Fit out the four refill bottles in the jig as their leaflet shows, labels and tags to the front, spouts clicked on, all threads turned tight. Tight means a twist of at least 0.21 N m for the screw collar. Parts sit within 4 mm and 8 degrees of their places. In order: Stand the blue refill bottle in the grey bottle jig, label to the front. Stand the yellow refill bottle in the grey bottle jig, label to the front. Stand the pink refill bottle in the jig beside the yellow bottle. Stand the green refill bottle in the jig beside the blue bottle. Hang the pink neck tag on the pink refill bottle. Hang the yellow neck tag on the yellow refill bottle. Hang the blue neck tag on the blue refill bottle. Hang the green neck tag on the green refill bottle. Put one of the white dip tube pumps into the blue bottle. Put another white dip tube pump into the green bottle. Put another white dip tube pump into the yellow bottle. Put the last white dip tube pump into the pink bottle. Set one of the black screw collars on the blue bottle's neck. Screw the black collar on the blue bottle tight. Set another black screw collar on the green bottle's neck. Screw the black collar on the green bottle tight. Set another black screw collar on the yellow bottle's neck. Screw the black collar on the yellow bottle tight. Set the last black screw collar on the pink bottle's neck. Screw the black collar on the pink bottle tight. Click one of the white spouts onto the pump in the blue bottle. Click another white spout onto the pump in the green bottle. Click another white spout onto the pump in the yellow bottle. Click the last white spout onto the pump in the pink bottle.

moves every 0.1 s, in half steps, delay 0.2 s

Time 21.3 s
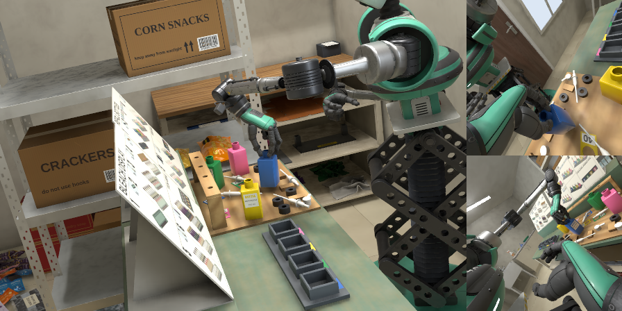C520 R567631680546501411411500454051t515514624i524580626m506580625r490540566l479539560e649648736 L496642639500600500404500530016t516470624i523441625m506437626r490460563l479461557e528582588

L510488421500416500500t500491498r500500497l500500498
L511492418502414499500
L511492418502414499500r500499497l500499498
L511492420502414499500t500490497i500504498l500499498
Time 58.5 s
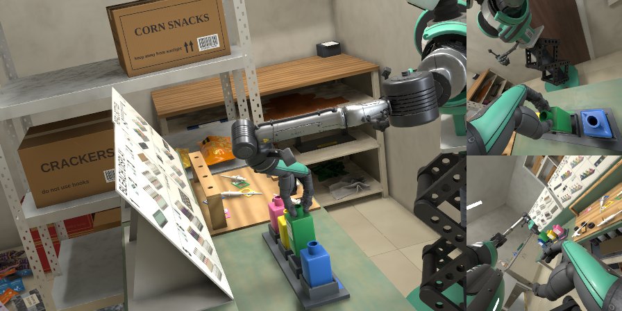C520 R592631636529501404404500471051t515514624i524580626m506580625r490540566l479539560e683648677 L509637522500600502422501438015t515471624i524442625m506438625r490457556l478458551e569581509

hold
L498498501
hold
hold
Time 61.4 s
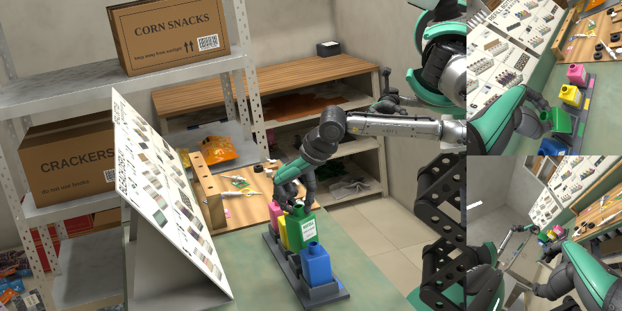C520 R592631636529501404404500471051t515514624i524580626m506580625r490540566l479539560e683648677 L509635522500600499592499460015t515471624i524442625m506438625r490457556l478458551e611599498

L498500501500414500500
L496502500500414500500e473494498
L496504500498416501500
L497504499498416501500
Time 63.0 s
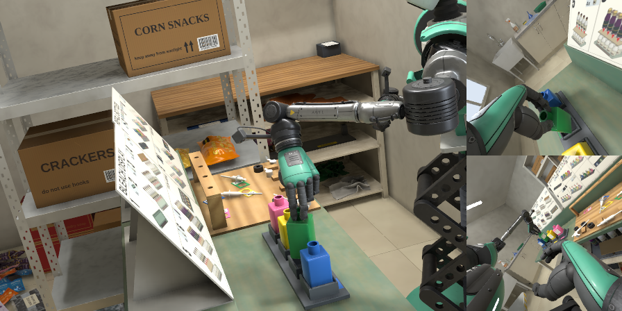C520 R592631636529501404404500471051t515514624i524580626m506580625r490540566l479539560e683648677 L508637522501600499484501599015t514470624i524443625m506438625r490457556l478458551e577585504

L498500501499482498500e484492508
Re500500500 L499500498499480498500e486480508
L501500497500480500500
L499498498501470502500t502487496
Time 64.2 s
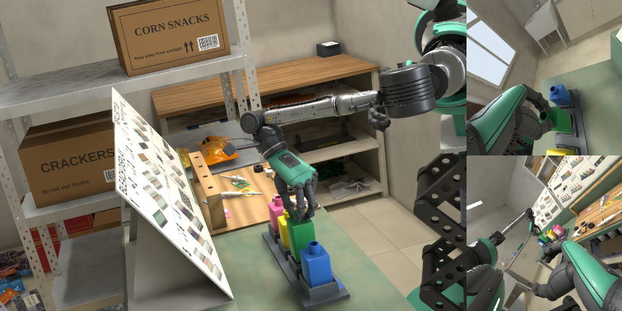C520 R592631636529501404404500471051t515514624i524580626m506580625r490540566l479539560e683648677 L508638521501600500437501578015t515470624i524443625m506438625r490457556l478458551e568577510

hold
L501498502500510500500
L501496502500522500500
L501492502498540501500
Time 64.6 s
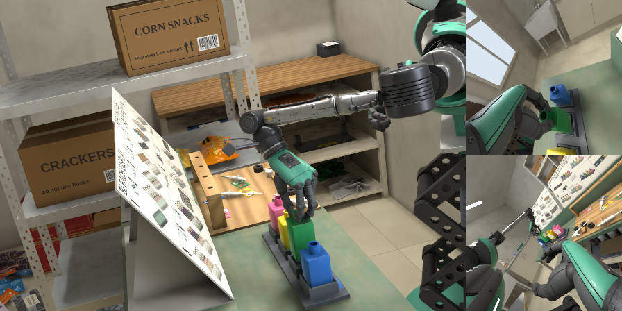C520 R592631636529501404404500471051t515514624i524580626m506580625r490540566l479539560e683648677 L508638521502600501438500579015t515470624i524443625m506438625r490457556l478458551e568577510

L499490503498556501500
L500488504500572500500
L500490504499582498500
L500494504498586501500
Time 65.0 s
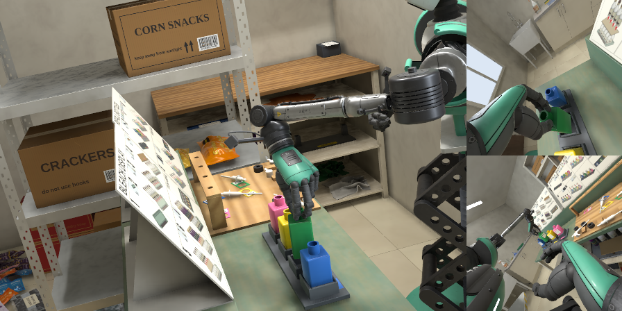C520 R592631636529501404404500471051t515514624i524580626m506580625r490540566l479539560e683648677 L508636522502600500464501593015t515470624i524443625m506438625r490457556l478458551e571579507

L500498504498588501500e566546472
L501502502498588501500
L503508501498586501500
L503512501498578501500
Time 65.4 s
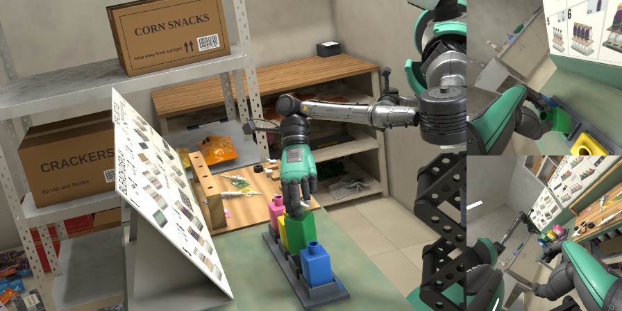C520 R592631636529501404404500471051t515514624i524580626m506580625r490540566l479539560e683648677 L507635522502600499523501597015t515470624i524443625m506438625r490457556l478458551e583589502

L501512502498568501500
L501508502501550502500
L501506502501534502500
hold
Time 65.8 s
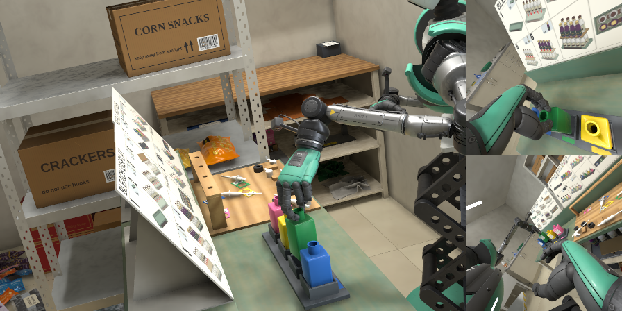C520 R592631636529501404404500471051t515514624i524580626m506580625r490540566l479539560e683647677 L508638522500600497568502573015t515470624i524443625m506438625r490457556l478458551e597597499

L501502502500506500500
hold
L500500500t503487497m500508497
hold
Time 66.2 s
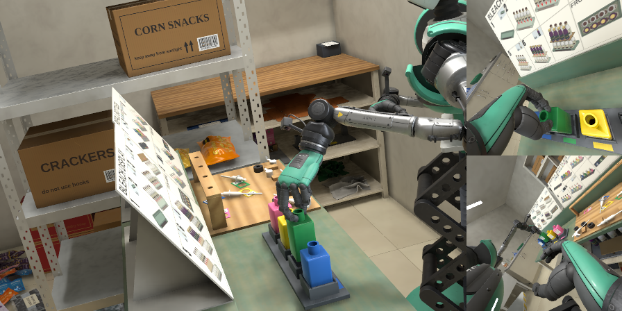C520 R592631636529501404404500471051t515514624i524580626m506580625r490540566l479539560e683647677 L508638523500600497576502565015t515470624i524443625m506438625r490457556l478458551e602598498

hold
L500502500502500499500
L500508500
L500512500503500501500
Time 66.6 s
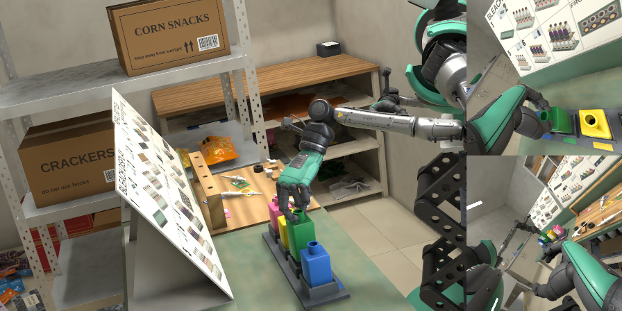C520 R592631636529501404404500471051t515514624i524580626m506580625r490540566l479539560e683647677 L508638522500600497576502565015t516471624i524443625m507438625r490457556l478458551e602599498

L500518500
L500522500
L500526500t500486496m499506497
L500528500
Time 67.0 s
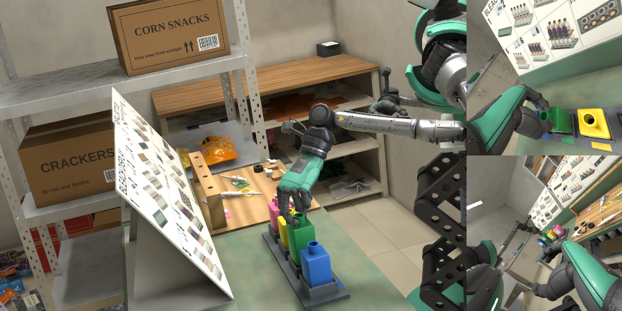C520 R592631636529501404404500471051t515514624i524580626m506580625r490540566l479539560e683647677 L508641522499600499576501565015t516471624i524443625m507438625r490457556l478458551e603599498

L500524500
L500518500
L500512500
hold
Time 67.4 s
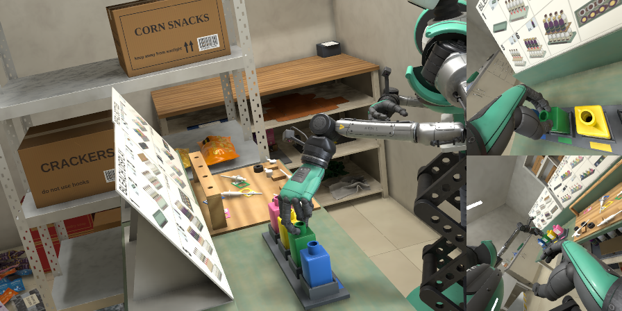C520 R592631636529501404404500471051t515514624i524580626m506580625r490540566l479539560e683647677 L508647522499600499576501565015t515470624i524443625m506438625r490457556l478458551e603598498

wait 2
Lt501493499i499503499m500504499
L500502500t500501500i500501500m500501500
Li500499500m500499500
L500500500t500501500i500498500m500498500
L500500500t500501500i500497500m500497500
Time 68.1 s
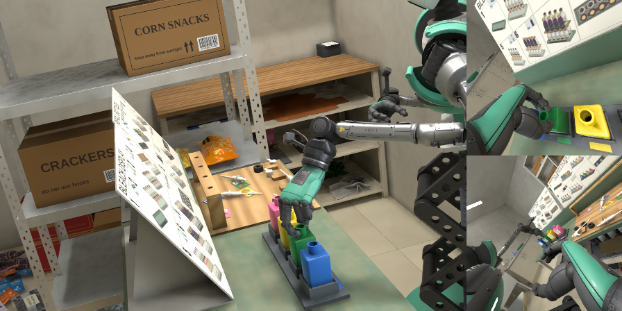C520 R592631636529501404404500471051t515514624i524580626m506580625r490540566l479539560e683647677 L508648522499600498576502565017t515472625i524442625m506437625r490457556l478458551e603598498

Lt500502500i500497500m500497500
L501494502t500508500i500488500m500492500r500501504l500501503
L500486506t500513500i500483500m500487500r500501503
L499474520t500512500i500484500m500487500r500502507l501502506
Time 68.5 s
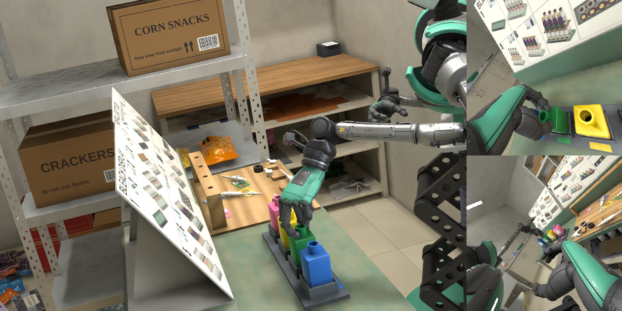C520 R592631636529501404404500471051t515514624i524580626m506580625r490540566l479539560e683647677 L508648522499600498576501565022t515474625i524439625m506434625r490457556l478458551e603598498

L496466538t500507500m500492500r500501504l500501503
L495458562i499496500l500500503
L492458583r500500502l500500502
L491470596501500497500r500500502e420466515
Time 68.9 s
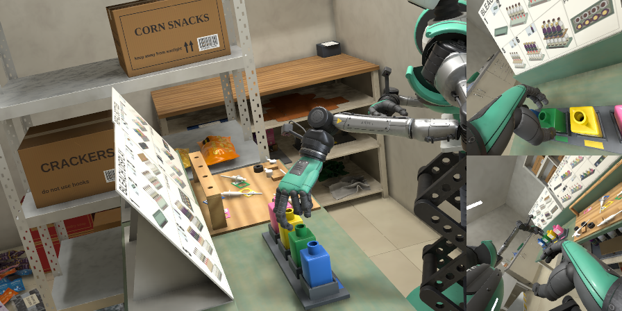C520 R592631636529501404404500471051t515514624i524580626m506580625r490540566l479539560e683647677 L507642528499600498576502565050t515486625i524421625m506420625r490459562l478460556e600597498

L490490601r500500502
L492510594r500500502l501500501
L494522578
L496526555
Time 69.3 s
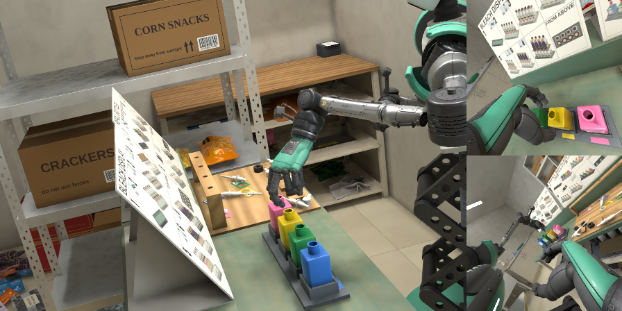C520 R592631636529501404404500471051t515514624i524580626m506580625r490540566l479539560e683648677 L505638547500600498576501565051t515486625i523421625m506420625r490459564l478460558e586590501

L499520535l500501501
L498510518
L500504506
hold
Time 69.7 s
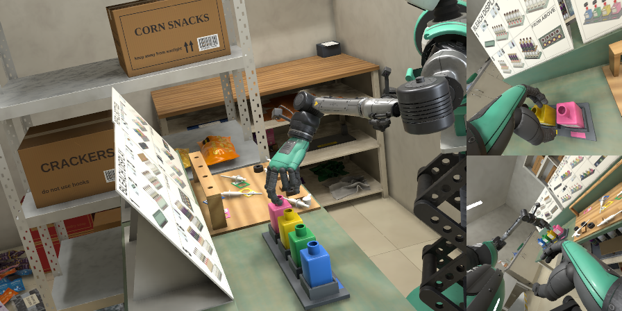C520 R592631636529501404404500471051t515514624i524580626m506580625r490540566l479539560e683648677 L504642557500600498576501565051t515486625i523421625m506420625r490459566l479461559e574584505

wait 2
Lt505498500i501496500
Lt530482498i501481498m500488502r500501507l500500501
Lt550459486i502458489m500462500r499493532l500500514
Lt549439468i502450479m499441488r494453553l493477540
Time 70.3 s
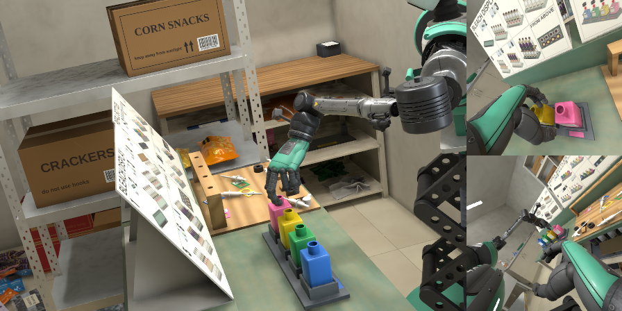C520 R592631636529501404404500471051t515514624i524580626m506580625r490540566l479539560e683648677 L504642557500600499576501565051t518485625i524418625m506420625r490460566l478461560e574584506

Lt520432456i502461478m498444477r494408534l483435537
Lt490444460m498465478r494408503l479423513
Lt484470479i500491492r496444482l487442489
Lt490492496i500497498m500497497l497481490
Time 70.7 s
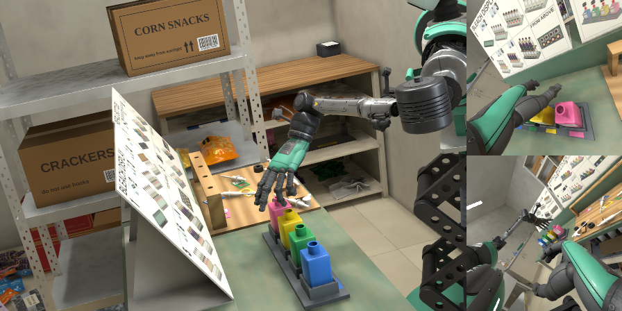C520 R592631636529501404404500471051t515514624i524580626m506580625r490540566l479539560e683648677 L504642557500600499576501565041t574417588i526365605m505356611r485394621l467421605e574584506

Lt498505508i501506506m500520514r500506504l500495497
Lt493512514i502516514m501576519r503554517l503522512
Lt484517516i503520515m501606483r506595491l512563505
Lt476516512i501522513m501585447r507587452l517577473
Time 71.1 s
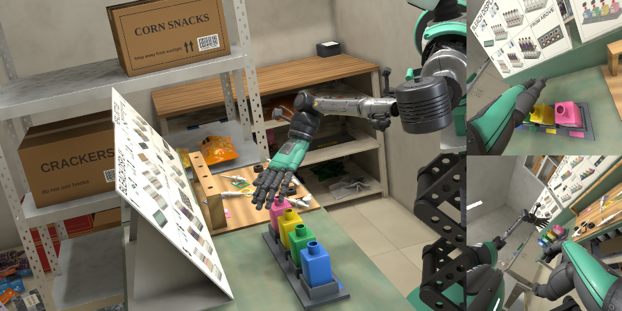C520 R592631636529501404404500471051t515514624i524580626m506580625r490540566l479539560e683648677 L504642557500600499576501565024t559401580i527364605m504361614r483367608l460384592e574584506

Lt481510505r503547443l513553452
Lt490504500i500509504l507517459
Lt496502500m500501493l503501485
Lt500503501i500502501m500499494r500499494l501499495
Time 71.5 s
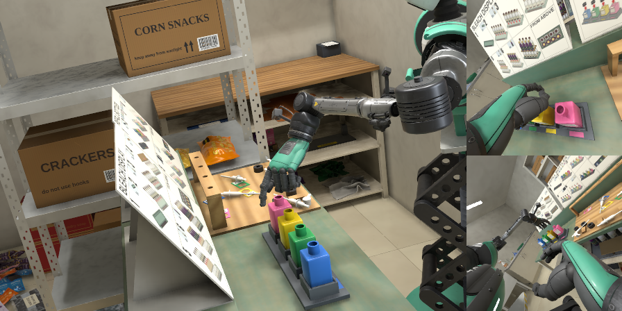C520 R592631636529501404404500471051t515514624i524580626m506580625r490540566l479539560e683648677 L504642557500600499576501565000t534418594i529388620m505461571r490464568l477464565e574584506

L498502507
L499504520500498500500t500503501r500499496
L497508542t500502500l500500499
L495514569
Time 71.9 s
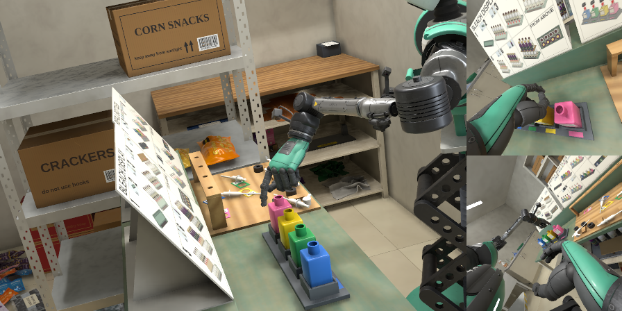C520 R592631636529501404404500471051t515514624i524580626m506580625r490540566l479539560e683648677 L504643559500600499575501566000t533421595i529390621m505460564r490463559l478462555e572583507

L494520593
L492524611
L492526621
L492528626
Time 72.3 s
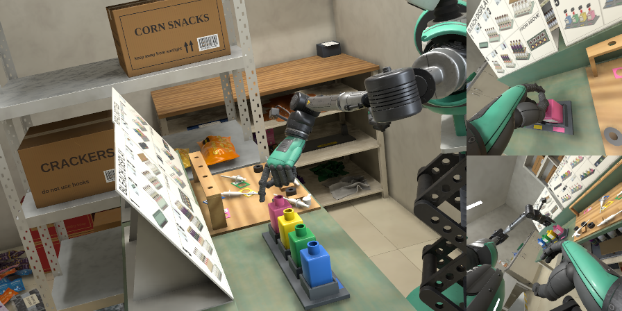C520 R592631636529501404404500471051t515514624i524580626m506580625r490540566l479539560e683648677 L503646573499600498575502566000t533422594i529390621m505460564r490463559l478463555e562579514

L492526626
L491526624502498499500e440502616
L491526624e452506618
L491526624e462514622
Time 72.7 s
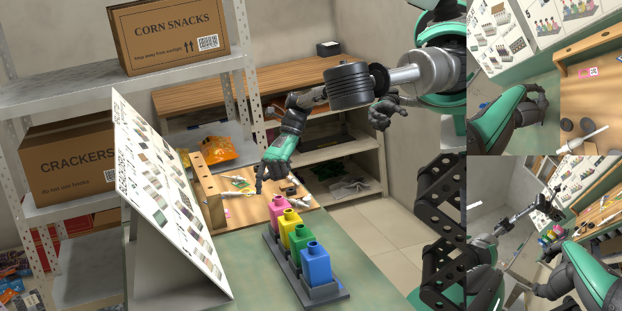C520 R592631636529501404404500471051t515514624i524580626m506580625r490540566l479539560e683648677 L500652601500600498575502566000t533422595i529390621m505460564r490463559l478463555e542577541

L491526624e473522622
L491526624e485526620
L490528622e496530620
L491528618e507532620
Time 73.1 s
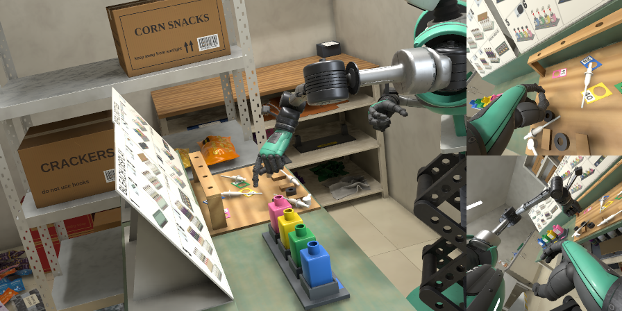C520 R592631636529501404404500471051t515514624i524580626m506580625r490540566l479539560e683648677 L498657626500600498574501567000t533422595i529390621m505460564r490463559l478463555e536581566

L491530602500500500500
L489528582
L489526554
L489520526
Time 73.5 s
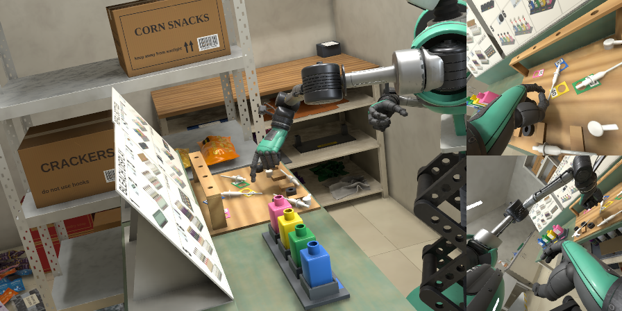C520 R592631636529501404404500471051t515514624i524580626m506580625r490540566l479539560e683648677 L496663646501600498574501567000t533422595i529390621m505460564r490463558l478463555e537586584

L492512507
hold
hold
hold
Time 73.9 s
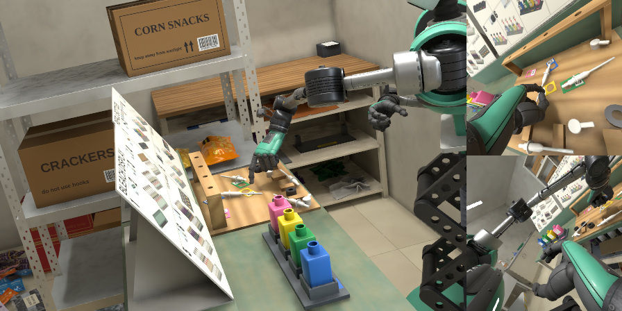C520 R592631636529501404404500471051t515514624i524580626m506580625r490540566l479539560e683648677 L495666651500600498574501567000t533422595i529390621m505460564r490463558l478463555e539590593

hold
L499508496501498502500
L498516494
L498524494
L497522497
L499518498
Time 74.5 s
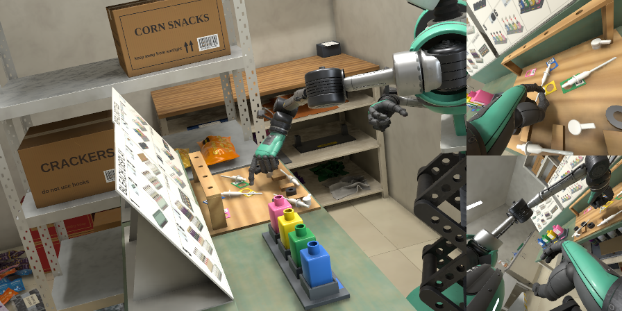C520 R592631636529501404404500471051t515514624i524580626m506580625r490540566l479539560e683648677 L494668650500600498574501568000t533422595i529390621m505460564r490463558l478463555e539592593

L500512500
L504506505
L506502510
L509500518
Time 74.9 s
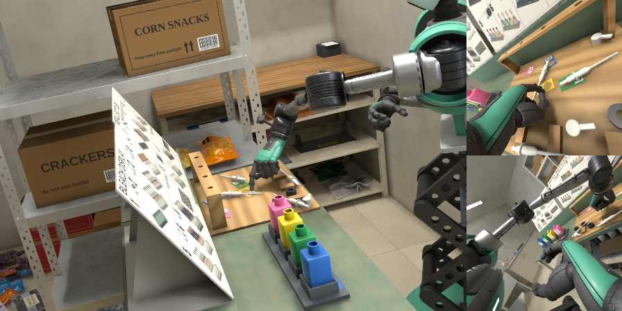C520 R592631636529501404404500471051t515514624i524580626m506580625r490540566l479539560e683648677 L494672650499600498574502568000t533422595i529390621m505460564r490463558l478463555e540593593

L510500524
L509500522
L508498514i500502501
L505486507e500486504
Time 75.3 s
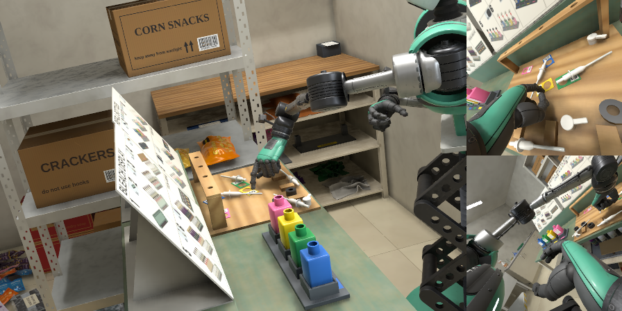C520 R592631636529501404404500471051t515514624i524580626m506580625r490540566l479539560e683648677 L495672653499600498574502568000t533422595i529389621m505460564r490463558l478463555e541594596

L501472502
L498462501
L500464500i500499500
L500476500
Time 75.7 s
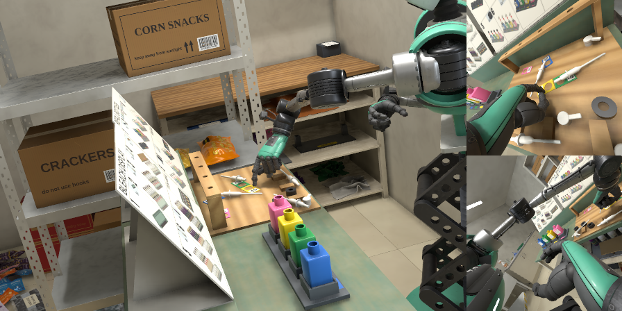C520 R592631636529501404404500471051t515514624i524580626m506580625r490540566l479539560e683648677 L496669655499600498574502568000t533422595i529391622m505460564r490463558l478463555e541592598

hold
hold
hold
L493500488
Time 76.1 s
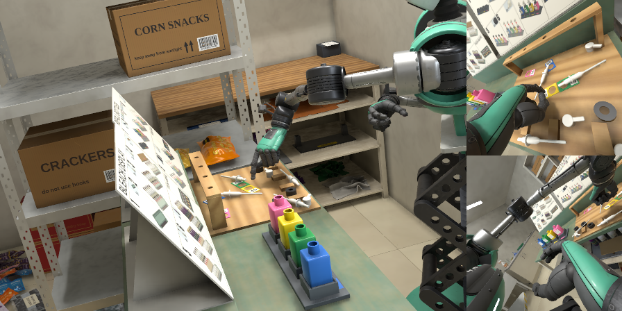C520 R592631636529501404404500471051t515514624i524580626m506580625r490540566l479539560e683648677 L496664655499600498574502568000t533422595i529390622m505460564r490463558l478463555e540590596

L483498472
L466496447
L451496425
L436498403e481484424
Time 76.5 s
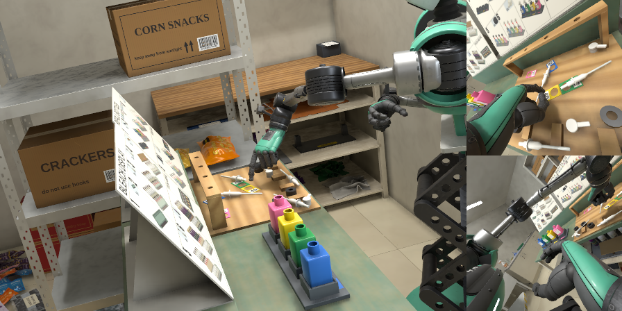C520 R592631636529501404404500471051t515514624i524580626m506580625r490540566l479539560e683648677 L494664652499600498574501568000t533422595i529390622m505460564r490463558l478463555e540590594

L430500394e484482422
L433502402
L442506418
L456510444
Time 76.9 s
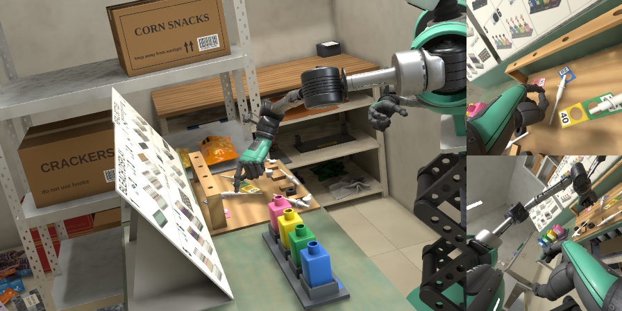C520 R592631636529501404404500471051t515514624i524580626m506580625r490540566l479539560e683648677 L482664633500600499574501568000t533422595i529390622m505460564r490463558l478463555e536587580

L471510464
L488506485
L496502495500500500500
hold
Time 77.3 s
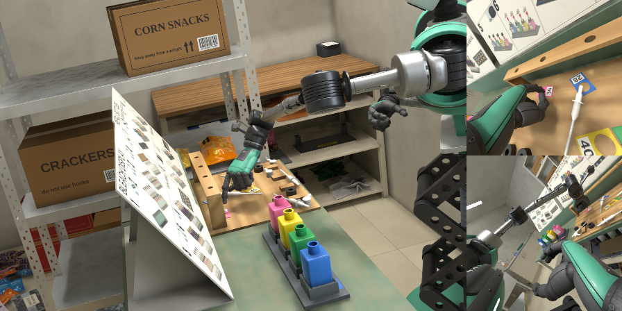C520 R592631636529501404404500471051t515514624i524580626m506580625r490540566l479539560e683648677 L473666622500600499574501568000t533422595i529390622m505460564r490463558l478463555e535588572

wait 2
L497508497
L491516495
L491522493500502500500
L491524495
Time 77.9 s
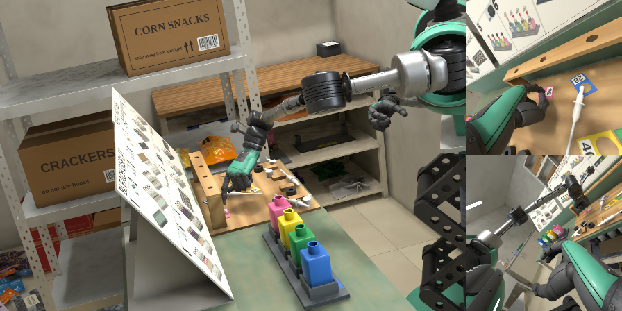C520 R592631636529501404404500471051t515514624i524580626m506580625r490540566l479539560e683648677 L473667621500600499574501568000t533422595i529390622m505460564r490463558l478463555e536589572

L494520496
L500514500
L505504502
L511502506
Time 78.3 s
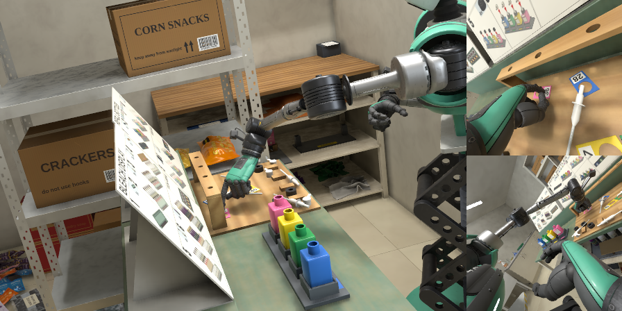C520 R592631636529501404404500471051t515514624i524580626m506580625r490540566l479539560e683648677 L472671621500600499574501567000t533422595i529390622m505460564r490463558l478463555e536591573

L521502511i500501500e500492504
L531502518
L537500522
L539500521i500503501
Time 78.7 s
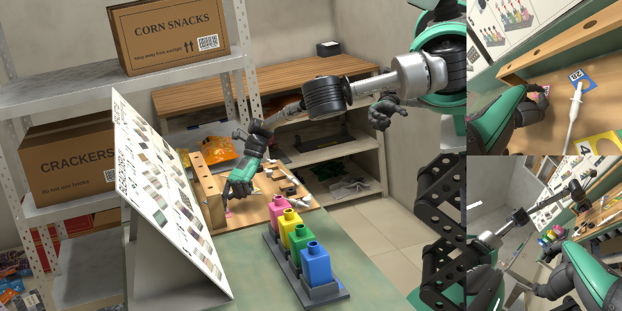C520 R592631636529501404404500471051t515514624i524580626m506580625r490540566l479539560e683648677 L473672622500600498574501567000t533422595i529388621m505460564r490463558l478463555e536591573

L539500521
L533500519i500504501
L527502515
L520498512
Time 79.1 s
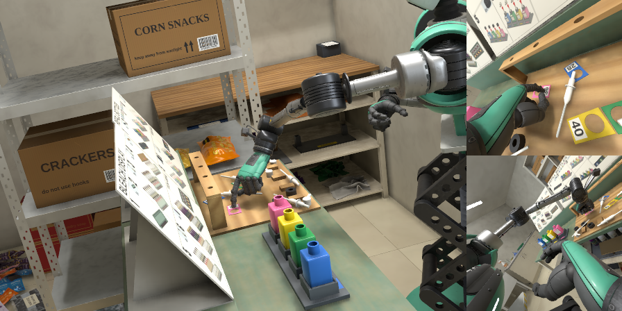C520 R592631636529501404404500471051t515514624i524580626m506580625r490540566l479539560e683648677 L481672626499600498574502567000t533422595i529389621m505460564r490463558l478463555e536590574

L509486507i499503501
L503472503
L499464498i500500501
L499464498i500498500
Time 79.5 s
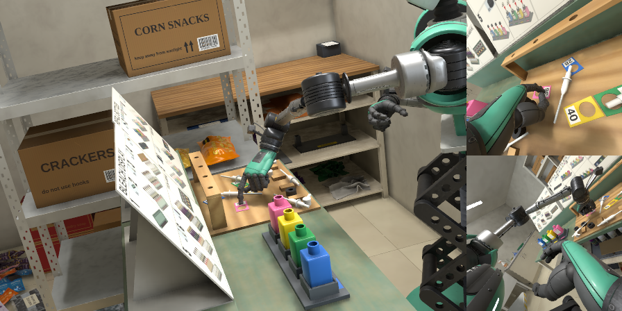C520 R592631636529501404404500471051t515514624i524580626m506580625r490540566l479539560e683648677 L485671629499600498574502567000t533422595i529392621m505460564r490463558l478463555e536590574

L499476498
Li500499499
hold
hold
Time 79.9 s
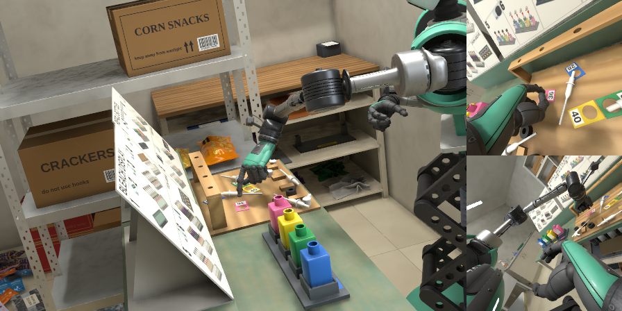C520 R592631636529501404404500471051t515514624i524580626m506580625r490540566l479539560e683648677 L485665628500600499574501567000t533422595i529391622m505460564r490463558l478463555e536587573

L488494509500508500500e499490509
L475488518500520500500
L455486533500538500500
L440492543500550500500
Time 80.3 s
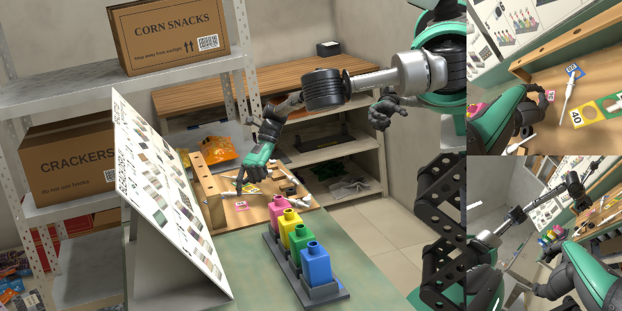C520 R592631636529501404404500471051t515514624i524580626m506580625r490540566l479539560e683648677 L484664629500600499575501566000t533422595i529391621m505460564r490463558l478463555e535586573

L433502542500556500500
L436512534501552502500
L452518519501538502500
L469518508501522502500
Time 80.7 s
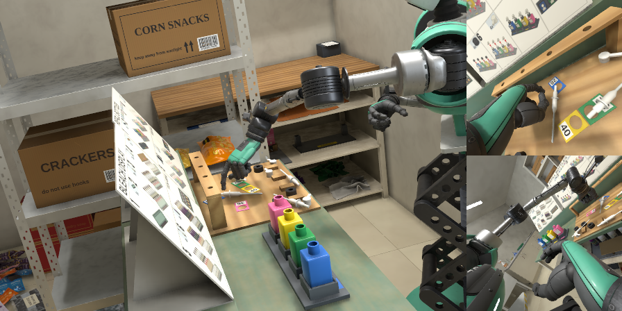C520 R592631636529501404404500471051t515514624i524580626m506580625r490540566l479539560e683648677 L473663636500600498592500540000t533422595i529391621m505460564r490463558l478463555e536586576

L486512501501510502500
hold
hold
hold
